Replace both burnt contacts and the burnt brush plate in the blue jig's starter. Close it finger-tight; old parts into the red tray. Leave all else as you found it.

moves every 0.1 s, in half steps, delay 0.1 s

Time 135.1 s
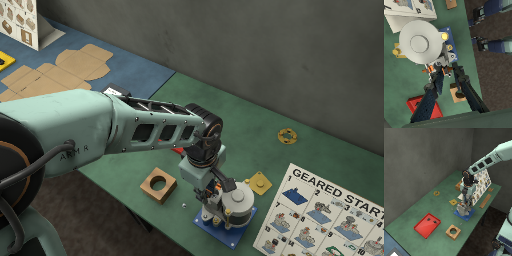C552 R492672327500600500441500419023e451542279

hold
hold
hold
R498500499
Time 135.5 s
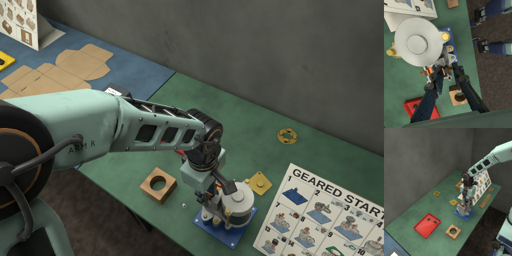C552 R492674327500600500442500419023e451542279

R497502501
R497504501499500497500
R498506499
R498506499
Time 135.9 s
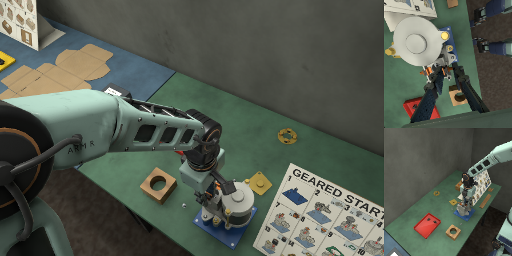C552 R491674327501600499442500419023e451543280

R500506500
R502508501
R500510500
R500510500
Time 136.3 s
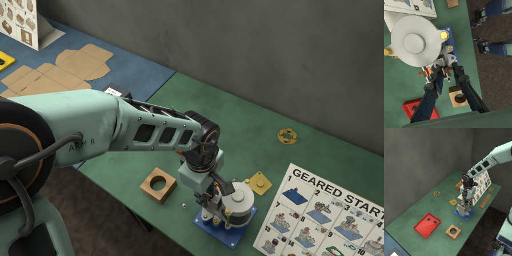C552 R491676327501600499442500419023e451543281

R500510500
R500510500
R500512500
R500510500
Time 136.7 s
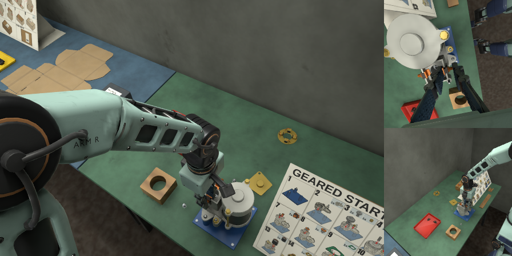C552 R492678327501600499442500419023e452544283

R500508500
hold
R500500500
hold
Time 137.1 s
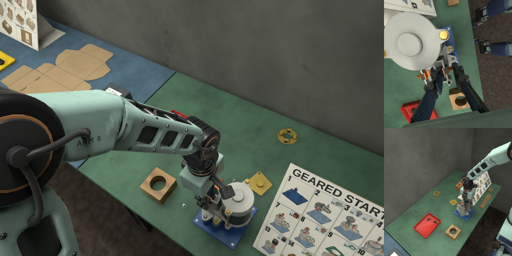C552 R492679327501600499442500419023e452544284

hold
hold
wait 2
R500500500500500500510
R500500500500500500507
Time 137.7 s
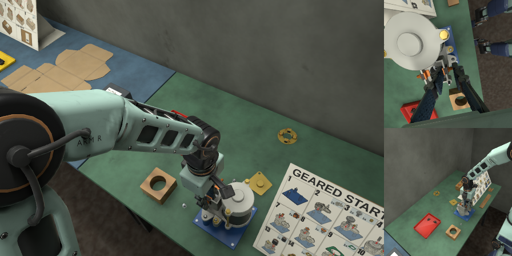C552 R491679327501600499442500419024e452544284

hold
hold
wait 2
R500486500
R500470500500500500495
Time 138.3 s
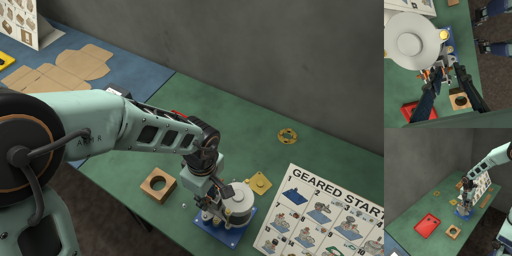C552 R491679327501600499442500419031e451544283

R498452499
R502436501
R506424506
R515422513
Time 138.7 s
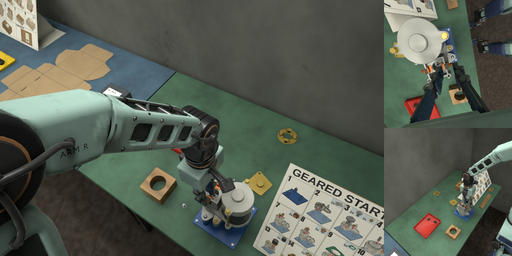C552 R492667327501600499442500419026e450540273

R538442533
R561470553
R582492572499500502500
R593498582
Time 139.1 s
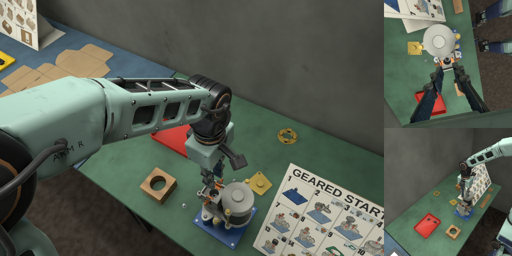C552 R501656336501600499442500419026e453543281

R597502584
R598504582
R606510576
R611518561
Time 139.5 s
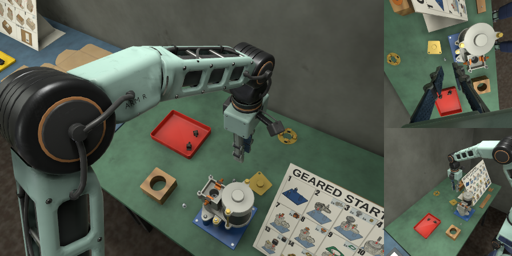C552 R522656354500600498442499419026e465556301

R614532532
R611546500504500499500
R610558472
R603564455
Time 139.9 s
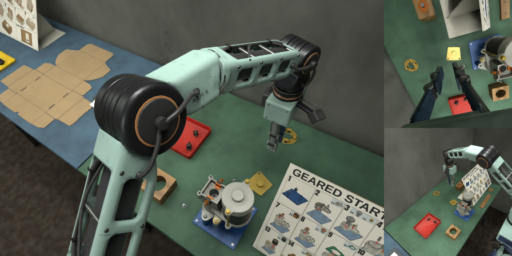C552 R544662359500600498442499419026e478568308

R601566448
R599566448
R598564449
R596562449
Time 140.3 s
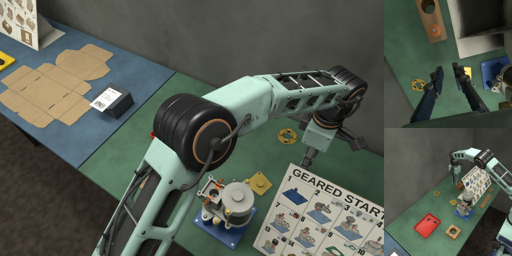C552 R568678348500600499442499418026e498583307

R584554455
R566546464503502499500
R538536479
R515528492
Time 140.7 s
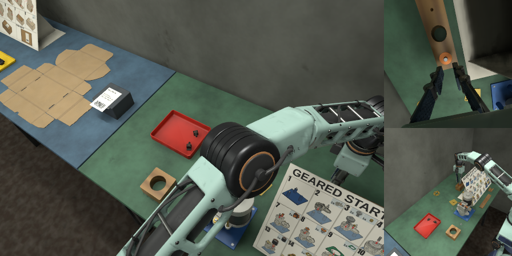C552 R585689339499600500441500419026e510594303

R504514499
hold
hold
R500500500
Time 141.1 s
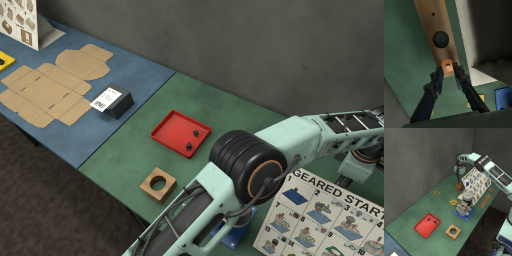C552 R586692338500600500441500419026e510595303

R499502502
R499510502
R499518502
R500522500
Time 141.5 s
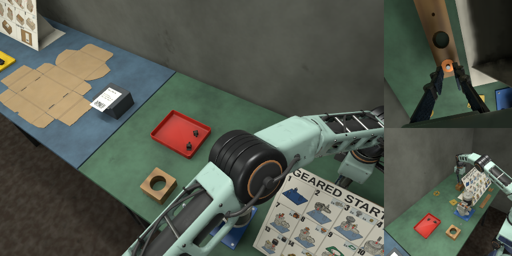C552 R586694339500600500441500419026e510596303

R500522500
R500514500500498500500
R500504500
R500500500500500500500
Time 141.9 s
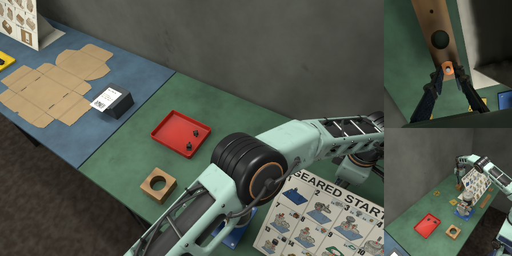C552 R586697339500600500442500419026e511598303

hold
R500500500500500500481
hold
hold
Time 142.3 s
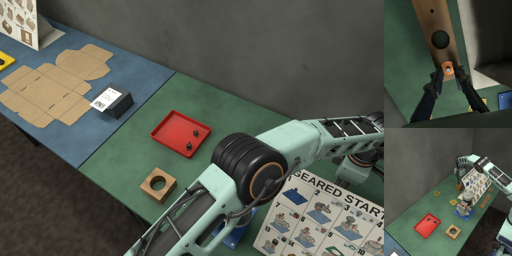C552 R586697339500600500442500419021e511598303

hold
hold
hold
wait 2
R500482500
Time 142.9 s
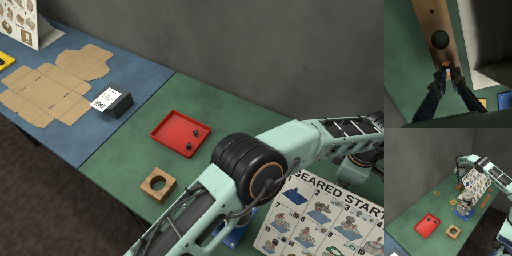C552 R586697339500600500442500419011e511598303

R500464500
R497442503
R489426509
R471408518
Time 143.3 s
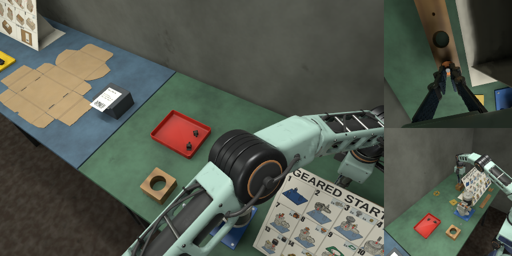C552 R585688339500600501442501419011e509592303

R452400527e455442511
R440390536
R435388538
R429394532497500501500
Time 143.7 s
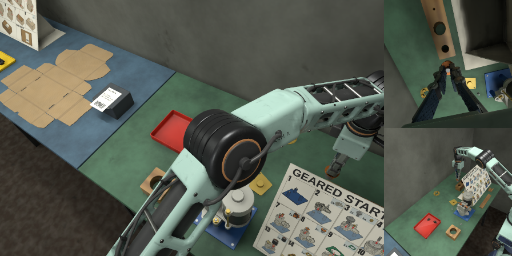C552 R575666345501600501442501419011e497578304

R418400526
R400422512
R382446496
R374470479
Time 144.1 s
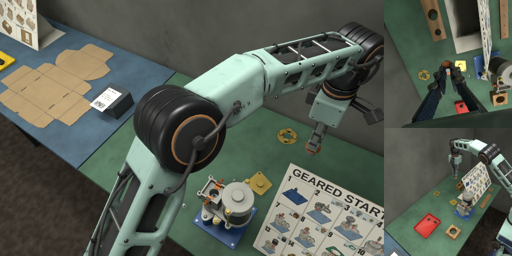C552 R555647349501600500442501419011e480561300

R371488469
R371498465
R367500464
R367498462
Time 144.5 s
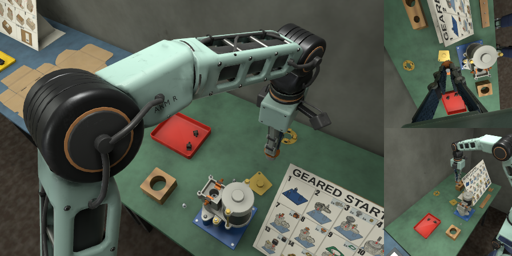C552 R527645343501600501442501419011e461546286

R375500464
R392512470
R413528476
R448560485
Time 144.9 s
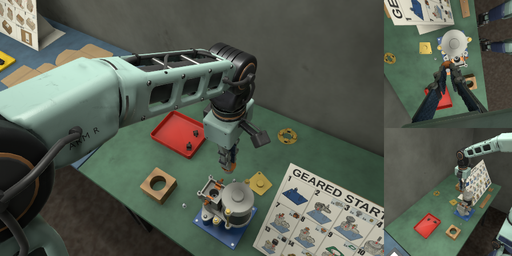C552 R502647335501600501442501419011e452540271

R477586495
R492588499
R498572499
R499556497
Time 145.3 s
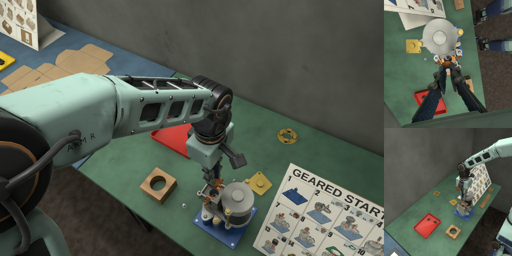C552 R496664334500600500442499419011e453543280

R500540500
R500520500
hold
hold
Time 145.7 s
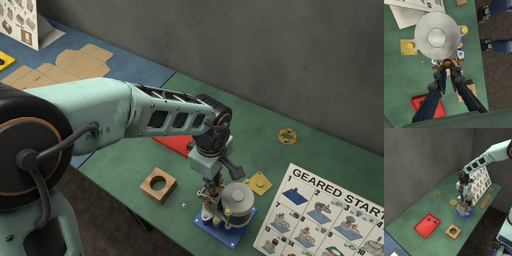C552 R496671334500600500442500419011e454544283

hold
R500500500
hold
R500502500
R500506500
R500510500
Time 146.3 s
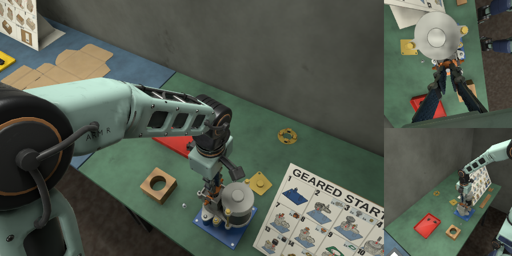C552 R496672334500600500442500419011e454544284

R500510500
R500510500
R500510500
R500510500
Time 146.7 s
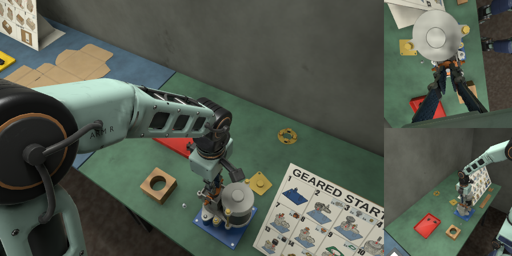C552 R496674334500600500442500419011e454545285

R500510500
R500510500
R500508500
R500506500
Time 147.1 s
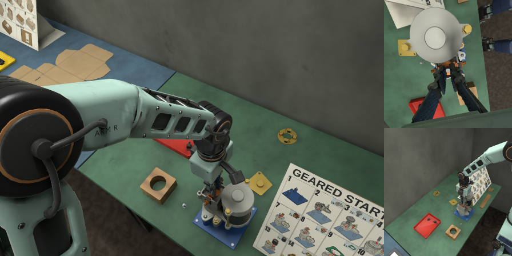C552 R497676334500600500442500419011e455546287

hold
hold
R500500500
hold
hold
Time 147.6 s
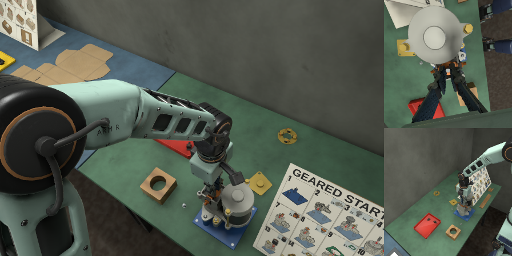C552 R497677334500600500442500419011e455546287

R500500500500500500510
R500500500500500500505
hold
hold
hold
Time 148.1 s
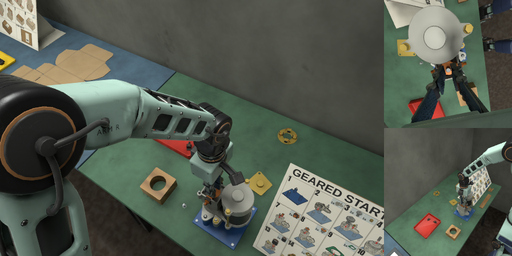C552 R497677334500600500442500419016e455546287

hold
R500484500
R500468500
R503452505500504500500
R508446515500506500522
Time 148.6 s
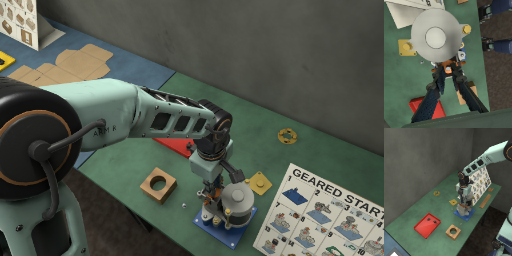C552 R497674334500600500442500419016e454545285

R523462541500508500500
R538488567498510499500
R554510587498512499500e517548585
R568528589500512500500
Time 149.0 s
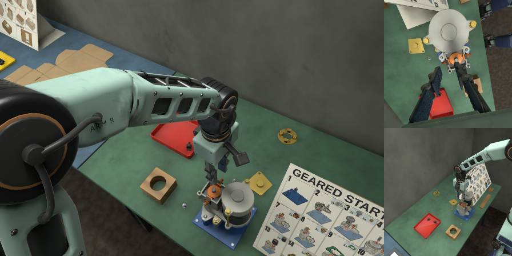C552 R502666345500600500436500423038e456549293

R575558562502512501500
R579586529503514499500
R580604505503514499500
R580610492503514499500
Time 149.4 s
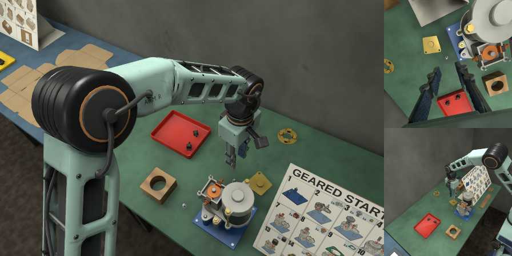C552 R519680356500600499429499430038e467564309

R575604490503512499500
R564594489503512499500
R542572493
R520546496
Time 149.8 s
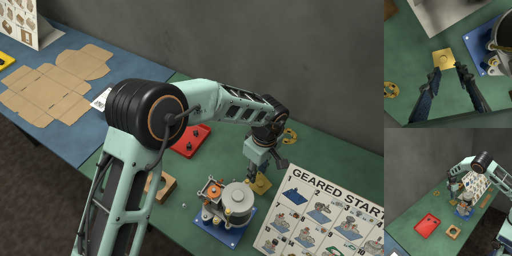C552 R533701355499600499423498436038e479578316

R507522498
R503508499501502498500
hold
hold
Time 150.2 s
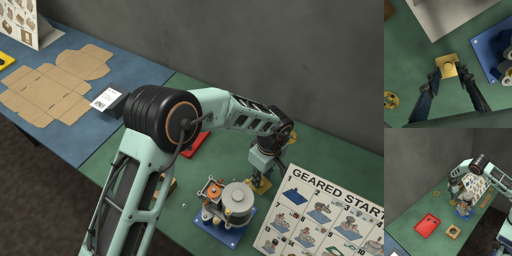C552 R535706354500600500422499437038e480580316

R498510499
R498520499501498498500
R498524499
R500522500
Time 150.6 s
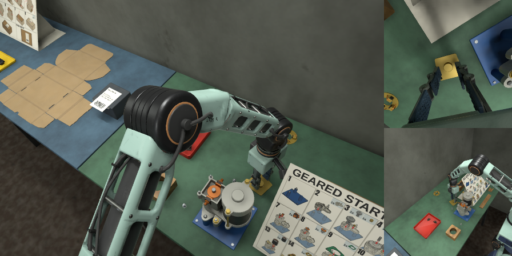C552 R535709354501600500423500436038e480581317

R500514500
hold
hold
hold
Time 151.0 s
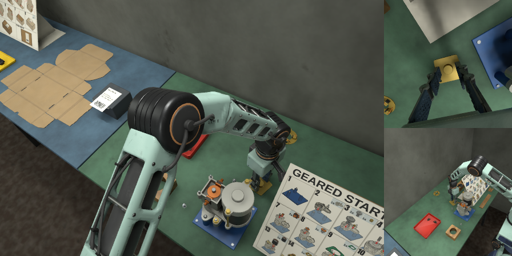C552 R535711354501600500423500436038e481582318

R500500500500500500478
hold
hold
hold
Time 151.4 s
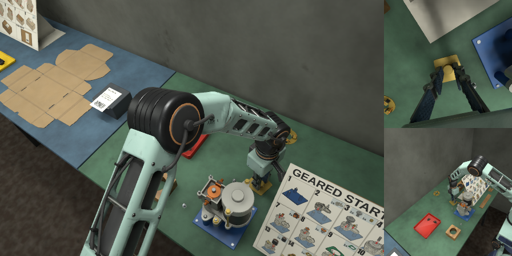C552 R535711354501600500423500436023e481582318

hold
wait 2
R500500500500500500490
hold
hold
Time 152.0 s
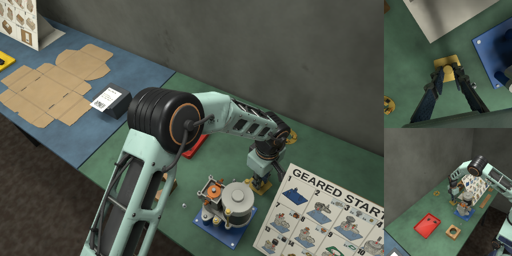C552 R535711354501600500423500436023e481582318

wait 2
R500484500
R494466500
R476440503500496500500
R458420506500492500500
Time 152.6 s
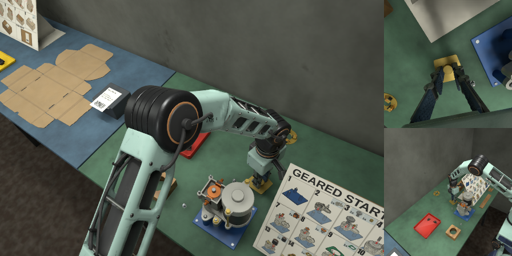C552 R534706354501600500423500436023e478577316

R445402508500490500500
R436392509499488502500
R436390509497488501500
R436388509497488501500
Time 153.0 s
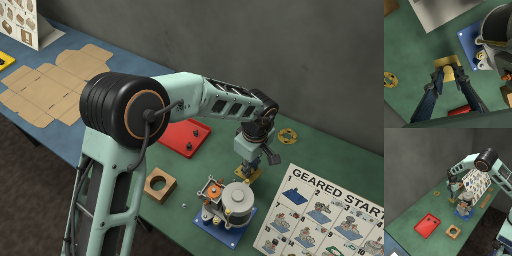C552 R521684356501600501428501430023e465562307

R439400506497488501500
R439414501500490500500
R436448484498490499500
R432476464497490501500
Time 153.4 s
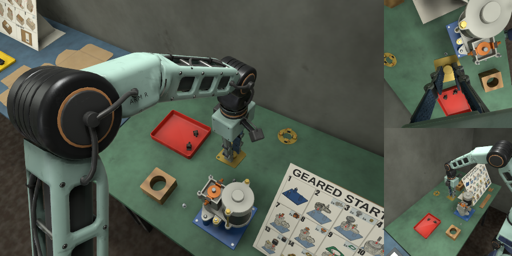C552 R508664356501600501434502425023e456551296

R445498436499490502500
R464512415499490502500
R479516416499492502500
R488516433500494500500
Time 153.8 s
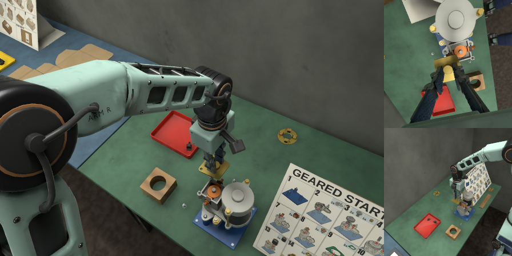C552 R497665341501600501440501420023e452544283

R494522460498496499500
R499524485
R501516498
hold
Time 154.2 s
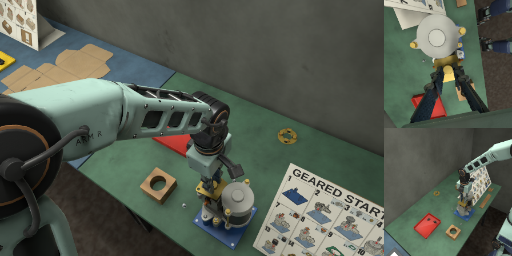C552 R496670334501600500442501418023e453544282

R500500500
hold
hold
R500500500
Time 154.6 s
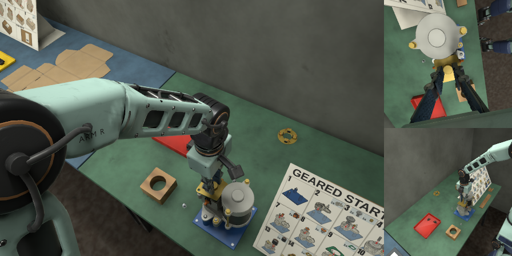C552 R496670334501600500442501418023e453544282

R500504500
R500506500
R500506500
R500504500
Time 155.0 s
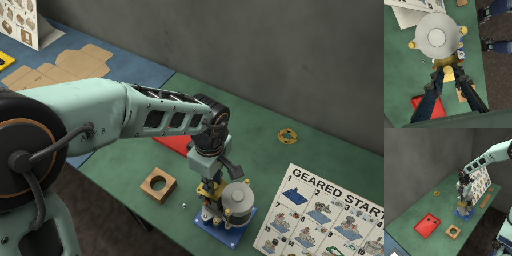C552 R496671334501600500442501419023e453544283

R500504500
R500506500
R500508500
R500510500
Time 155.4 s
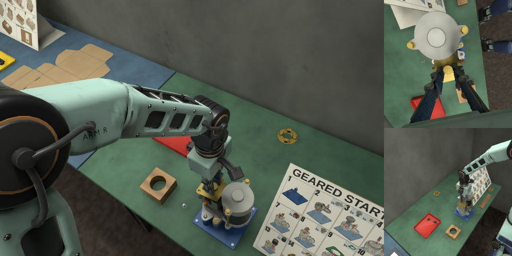C552 R496672334501600500442501419023e453544284

R500510500
R500508500
R500508500
R500506500
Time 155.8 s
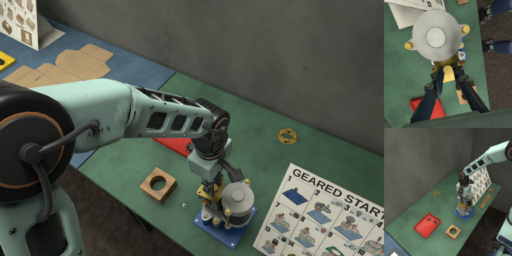C552 R496674334501600500442501419023e453545285

R500504500
R500504500
hold
R500500500
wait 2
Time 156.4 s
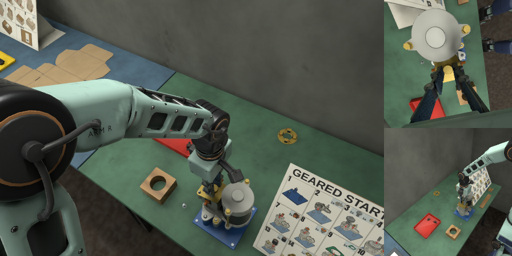C552 R496675334501600500442501419023e453545285

hold
hold
hold
R500500500500500500510
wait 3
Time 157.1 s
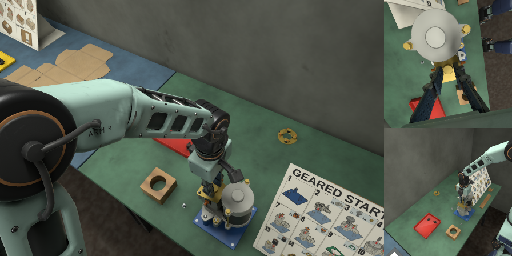C552 R496675334501600500442501419033e454545286

hold
hold
R500486500
R500468500500500500488
R503452505500498500500
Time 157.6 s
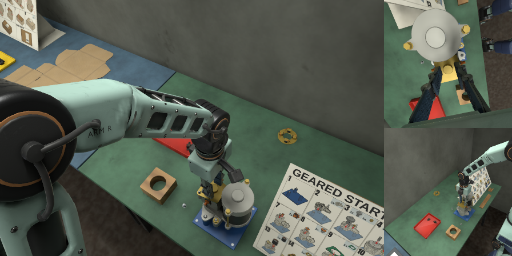C552 R496673334501600500442501419033e453544283

R510448514500496500500
R528464536499496502500
R546488561499494502500
R560510582500492500500
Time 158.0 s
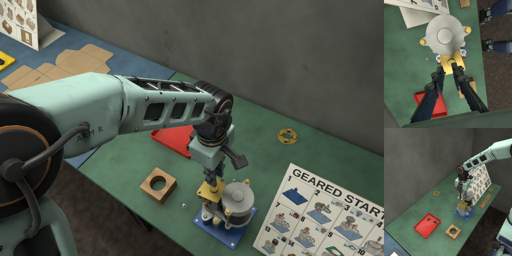C552 R501663340501600500444501417021e455546286

R564524590500492500500
R553552571500492500500
R535584547502490501500
R519612525503490499500
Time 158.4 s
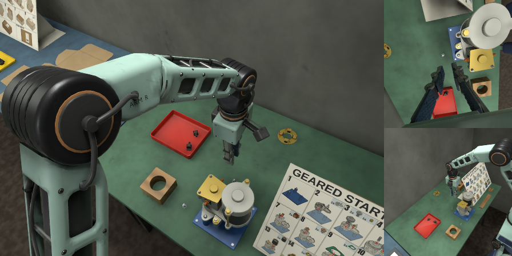C552 R512672356500600499450499414021e463558303

R506624508503492499500
R500624500503492499500
R499614497503494499500
R499584497502496501500
